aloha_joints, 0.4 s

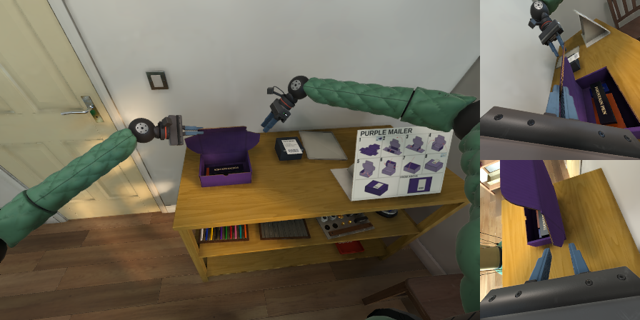R joints 90 52 -95 95 119 -62 -54, 830 -210 1014, -2 59 -81, 100 -3 -4, 35. L joints 48 46 -51 108 107 -38 85, 789 74 1043, 27 -93 -26, -65 3 -76, 5. Torso joints 696. Camera 147 -10 1461, 73 -9 -68, -12 -99 0
[0.839, 0.811, -0.884, 1.894, 1.868, -0.655, 1.491, 0.05, 1.564, 0.903, -1.663, 1.654, 2.073, -1.081, -0.937, 0.31, 0.696]

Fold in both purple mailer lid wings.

[0.598, 0.731, -0.688, 1.920, 1.863, -0.546, 0.864, 0.01, 1.562, 0.887, -1.659, 1.634, 2.071, -1.083, -0.937, 0.31, 0.697]
